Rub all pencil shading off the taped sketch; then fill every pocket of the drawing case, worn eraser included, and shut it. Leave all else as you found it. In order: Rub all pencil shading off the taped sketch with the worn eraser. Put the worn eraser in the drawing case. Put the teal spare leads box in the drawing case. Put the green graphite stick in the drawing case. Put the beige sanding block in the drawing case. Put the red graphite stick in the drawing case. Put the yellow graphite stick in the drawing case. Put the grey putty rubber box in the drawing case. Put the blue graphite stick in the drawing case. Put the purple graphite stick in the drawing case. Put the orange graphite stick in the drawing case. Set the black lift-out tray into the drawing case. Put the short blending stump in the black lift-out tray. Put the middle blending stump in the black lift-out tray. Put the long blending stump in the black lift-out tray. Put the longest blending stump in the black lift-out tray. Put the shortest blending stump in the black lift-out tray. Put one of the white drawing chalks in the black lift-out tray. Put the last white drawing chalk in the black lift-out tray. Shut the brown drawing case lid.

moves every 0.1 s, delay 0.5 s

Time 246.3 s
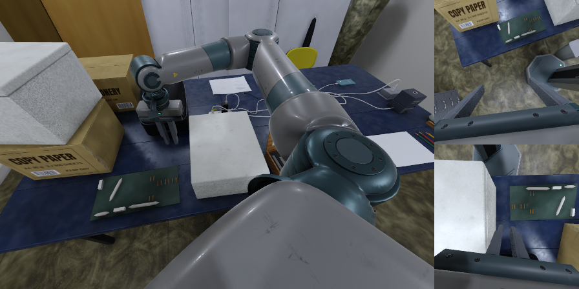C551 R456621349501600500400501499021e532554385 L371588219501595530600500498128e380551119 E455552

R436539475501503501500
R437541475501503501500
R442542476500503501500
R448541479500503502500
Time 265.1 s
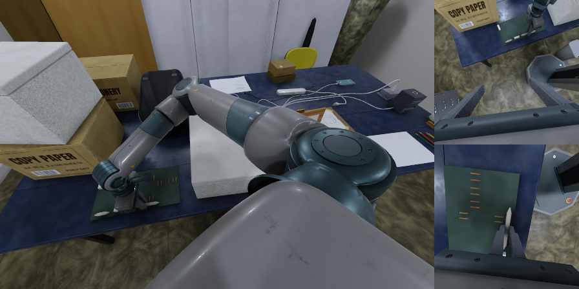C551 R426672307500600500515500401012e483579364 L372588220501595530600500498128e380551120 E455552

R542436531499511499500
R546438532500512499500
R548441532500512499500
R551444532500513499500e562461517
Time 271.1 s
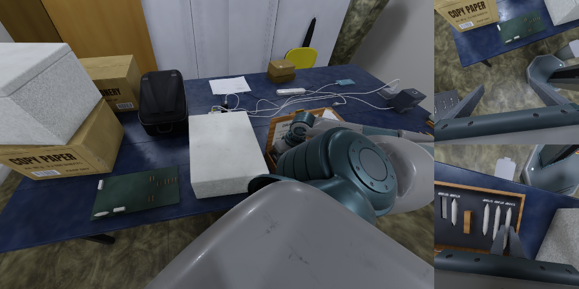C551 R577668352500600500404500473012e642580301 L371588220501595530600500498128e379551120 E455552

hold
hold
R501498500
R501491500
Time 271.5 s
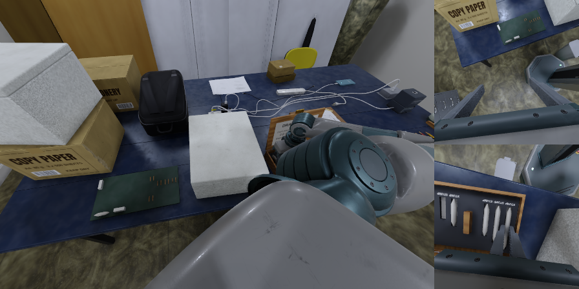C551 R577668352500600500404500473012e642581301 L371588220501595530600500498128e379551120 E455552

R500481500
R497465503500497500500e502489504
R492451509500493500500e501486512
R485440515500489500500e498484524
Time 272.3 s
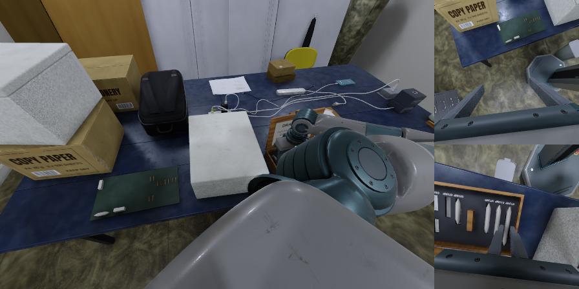C551 R577662352500600500404500472018e643578301 L371588220501595530600500498128e378551120 E455552

R450443517500486500500
R442449512500485500500
R437456507499485500500
R431465501499485500500
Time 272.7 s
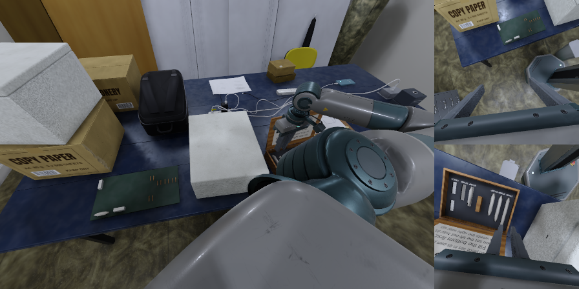C551 R570640359500600500409500460021e641572312 L371588220501595530600500498128e378551120 E455552

R428474495500485500500
R426483489500485500500
R425490484500485501500
R425497481500485501500e424464549
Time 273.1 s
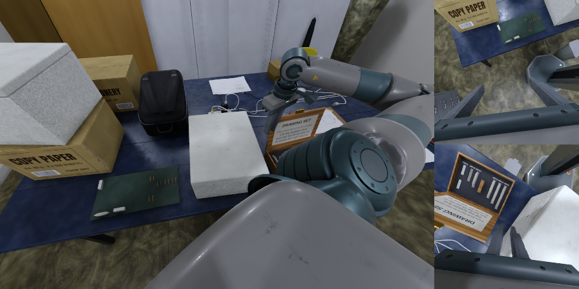C551 R553619365500600501417500444021e631564335 L371588220501595530600500498128e378551120 E455552

R425503478499485501500
R427507476500485501500
R428511474500485501500
R429515472500486501500
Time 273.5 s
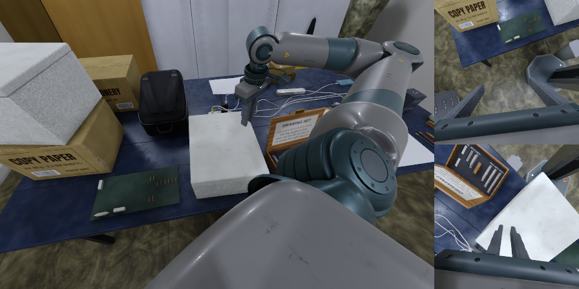C551 R528609364501600500429501430021e611551360 L371588220501595530600500498128e379551120 E455552

R430518470499486501500e409493518
R431520469499486502500e411497511
R432522469500486502500e413500505
R433524468500486502500
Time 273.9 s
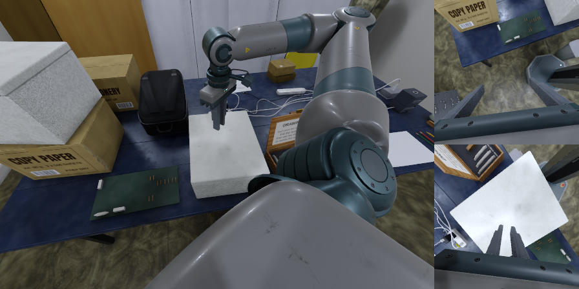C551 R501609358501600500443501418021e583538376 L371588220501595530600500498128e379551120 E455552

R434525468500486501500
R435526467500486501500
R436527467500487501500e423517484
R436529466500487502500e426519479
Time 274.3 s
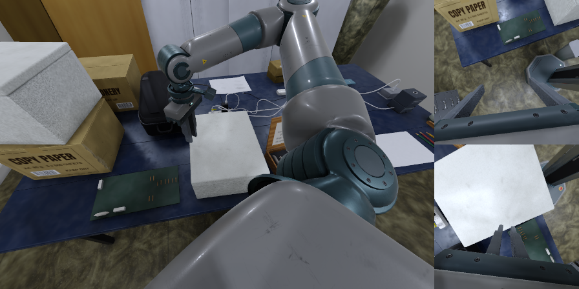C551 R476615348502600500459501409021e550535384 L371588220501595530600500498128e379551119 E455552

R437529466500487502500e430520475
R438530466500487502500e432523470
R438531467500488502500e435525466
R438532467500488501500
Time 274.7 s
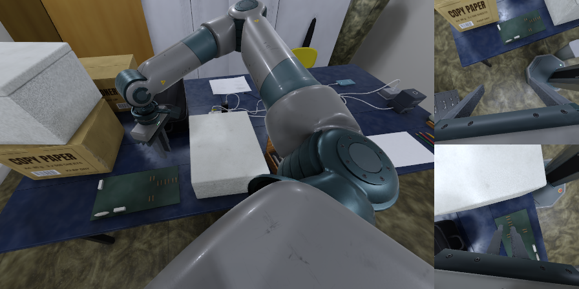C551 R452624336502600500475501403021e519538383 L372588219501595530600500498128e380552119 E455552

R439533467500488501500
R440534466500488502500
R441535467500488502500
R444534469500489502500
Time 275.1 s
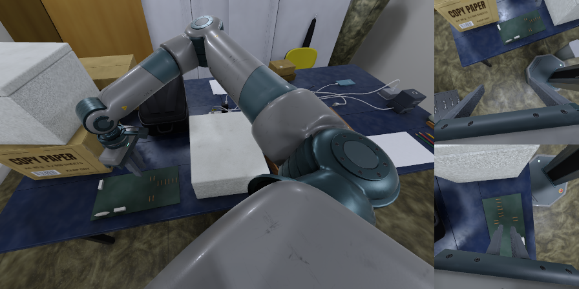C551 R429634324501600500491500400021e493545374 L372589219501595530600500498128e380552119 E455552

R450533472501490502500
R462529479501493502500
R474524487
R487515495
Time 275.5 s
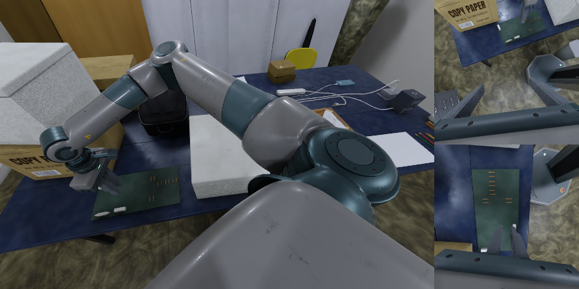C551 R407647311502600500506500400021e472555360 L372589220501595530600500498128e380552119 E455552

R495506500500499501500
hold
hold
hold
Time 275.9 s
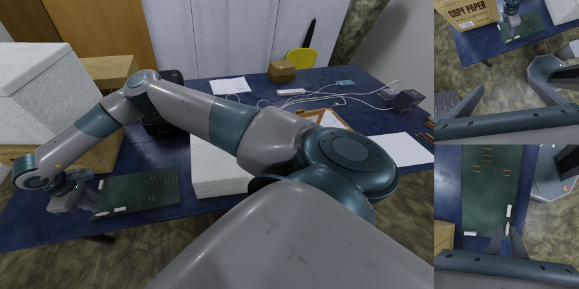C551 R389658300501600500518500402021e457565343 L372589220501595530600500498128e380552120 E455552

hold
hold
hold
hold
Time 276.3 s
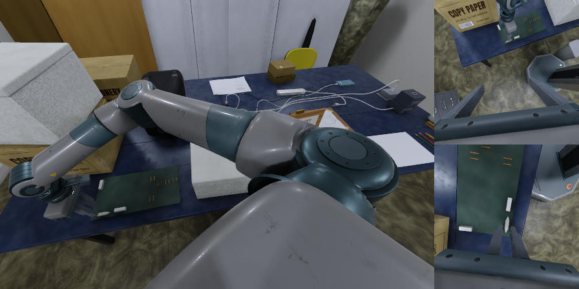C551 R385662299501600500520500402021e455568340 L372589220501595530600500498128e380551120 E455552

R502499501
hold
hold
hold
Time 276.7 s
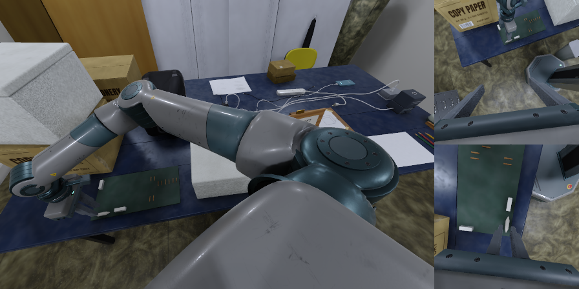C551 R385662299501600500520500402021e455568340 L372589220501595530600500498128e380552120 E455552

hold
hold
hold
R501509499
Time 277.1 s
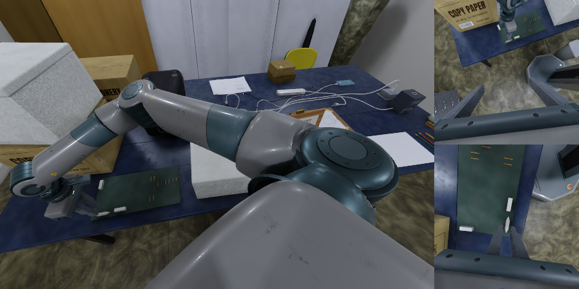C551 R385662299500600500520500402021e455568340 L372589220501595530600500498128e380552120 E455552

R501518498
R502523498500500501500
R502520499
R502517499
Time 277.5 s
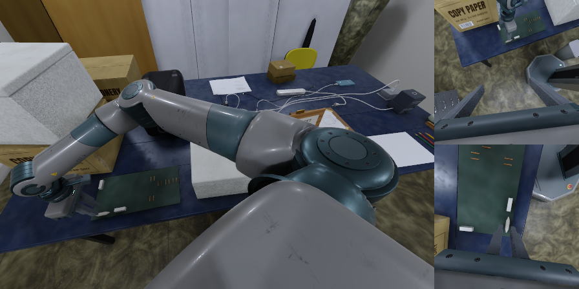C551 R385662299500600500520500402021e455568340 L372589220501595530600500498128e380552120 E455552

R501514500
R501509500
R501505500
hold
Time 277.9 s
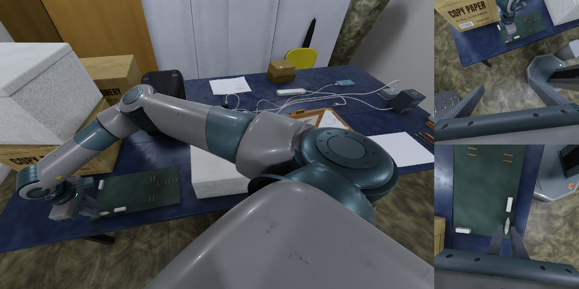C551 R385667299500600500520500402021e455572339 L372589220501595530600500498128e380552120 E455552

hold
hold
R501499499500500500488
hold
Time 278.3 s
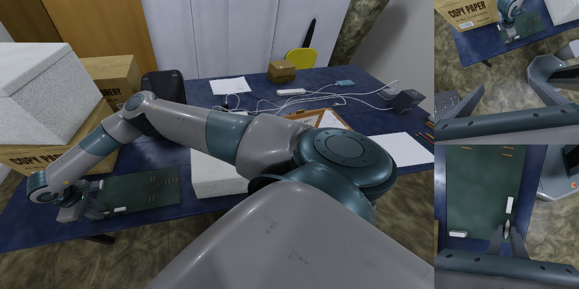C551 R385673299500600500520500402021e455575338 L372589220501595530600500498128e380552120 E455552

hold
hold
hold
hold
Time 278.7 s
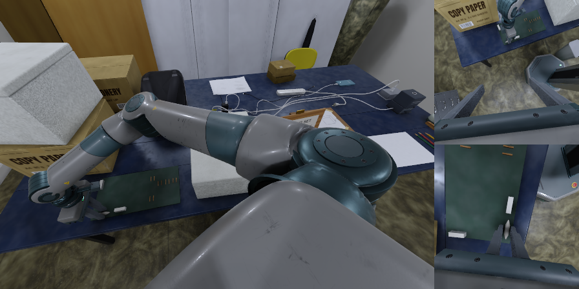C551 R385674299500600500520500402021e455576338 L372589220501595530600500498128e380552120 E455552

R502490500
R504480502501501500500
R512466510501504500500
R523457519500507500500
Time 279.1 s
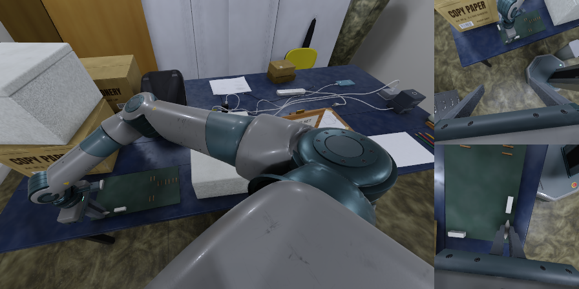C551 R385674299500600500520500402012e455576337 L372589220501595530600500498128e380552120 E455552

R537450531500511500500e528463544
R548449538500514500500e539459551
R555450542500516499500e547460552
R559452542499517499500e552464550
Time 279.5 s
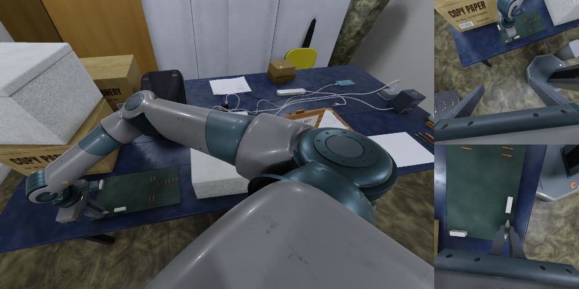C551 R385671299500600500520500402012e455574338 L372589220501595530600500498128e380552120 E455552

R562455541499518499500e556467545
R565458540500518499500e561469542
R568460539500518499500e565472538
R569462538500518499500e569473534
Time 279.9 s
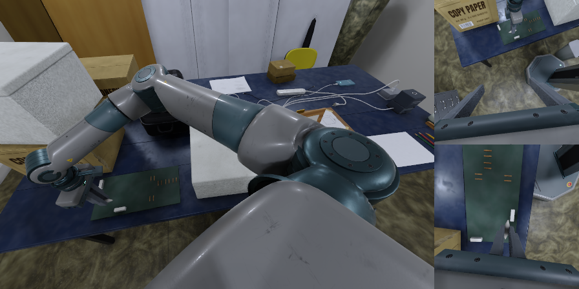C551 R396655308499600501508501400012e464561352 L372588220501595530600500498128e380551120 E455552

R571464537499519499500e574476530
R572467536499519499500e577480525
R574469535500519499500e581482520
R575471533500519499500e585485515
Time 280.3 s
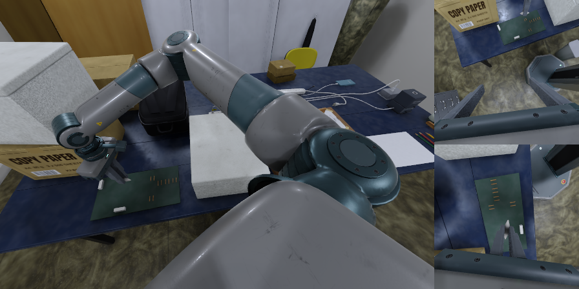C551 R417638322499600501487500401012e484548369 L372588220501595530600500498128e380551119 E455552

R577473531500519499500e588488509
R578475530500519499500e591492503
R580478529500519499500e594498496
R581480527499519499500e597504489
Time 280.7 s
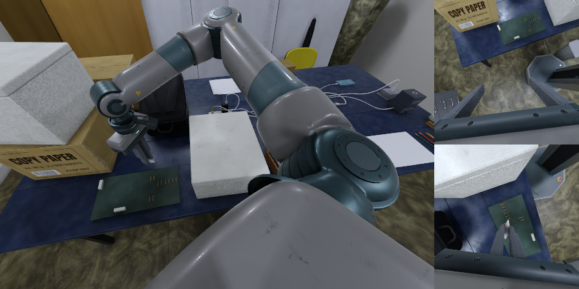C551 R441626335499600500465500406012e511539381 L372588219501595530600500498128e380552119 E455552

R582483526499519499500e597509481
R583486523500519499500
R584490521500519498500
R585492519500518498500
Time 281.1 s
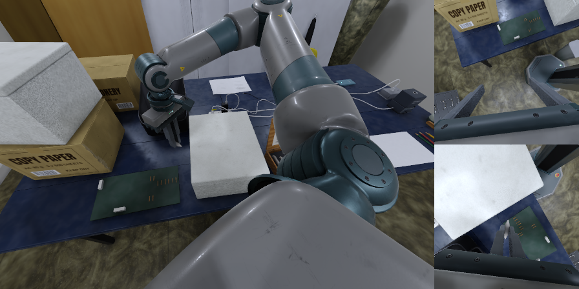C551 R467616346499600501444500417012e543534384 L372588219501595530600500498128e380552119 E455552

R585496517500518499500
R586499516500517499500
R586503513500517499500
R586506511500517499500e565546431
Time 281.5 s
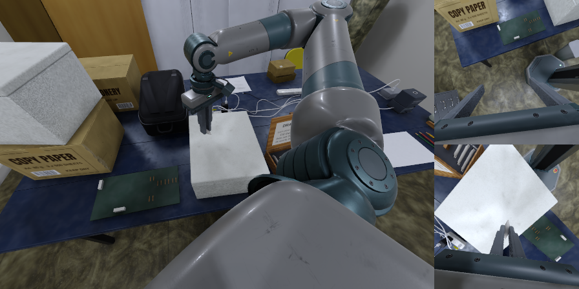C551 R495609355498600500427499432012e578537378 L371588219501595530600500498128e379552119 E455552

R586511508500516499500e557543426
R585516505500515499500e551529422
R585520502500511499500e546506418
R585523500500507498500e542484417
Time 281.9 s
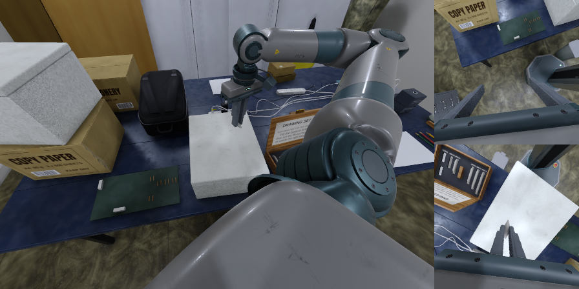C551 R525607362499600501414499450012e610549361 L371588220501595530600500498128e379552119 E455552

R584527497e534483419
R581532495e525491425
R577538492e518504429
R574543490e511510437
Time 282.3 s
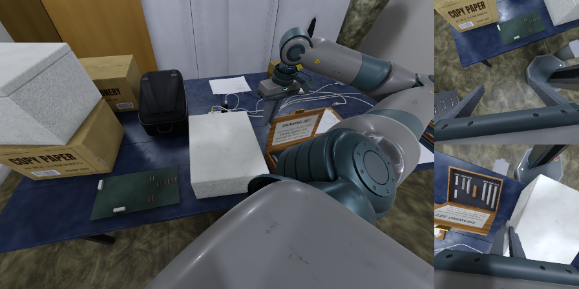C551 R554611365498600500405498467012e632565335 L371588220501595530600500498128e379551120 E455552

R569548487e507512443
R564553485e503514451
R556557483e500517459
R547557483e500508469
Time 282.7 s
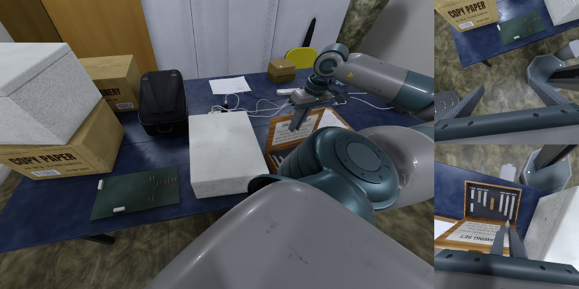C551 R583620365499600500404499473012e644561306 L371588220501595530600500498128e378551120 E455552

R533550486e501495483
R521539490e502487494
R510522495e501490501
Re501494500
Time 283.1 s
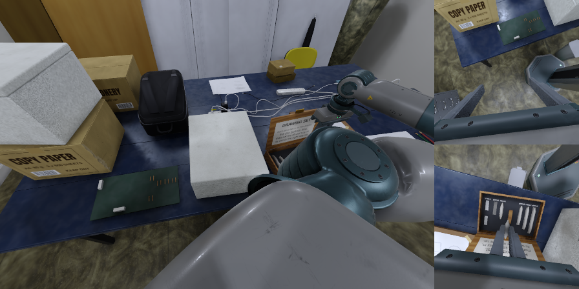C551 R608637360499600500404499473012e647565285 L371588220501595530600500498128e378551120 E455552

R501501500
hold
hold
hold
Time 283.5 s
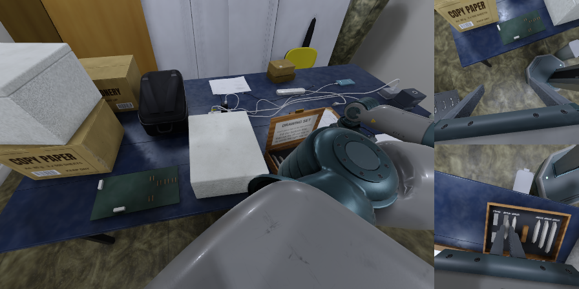C551 R621656355500600500404500473012e647565278 L371588220501595530600500498128e378551120 E455552

hold
hold
hold
R499500500
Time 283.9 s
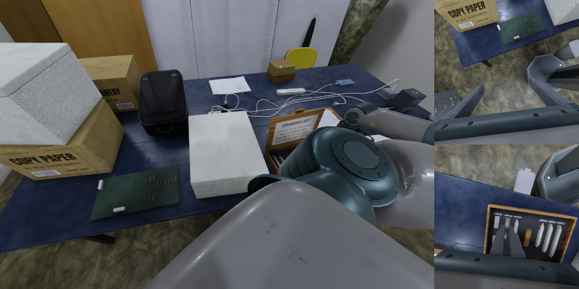C551 R622658355500600500404500473012e647564278 L371588220501595530600500498128e378551120 E455552

hold
R499500499
R499500499
hold
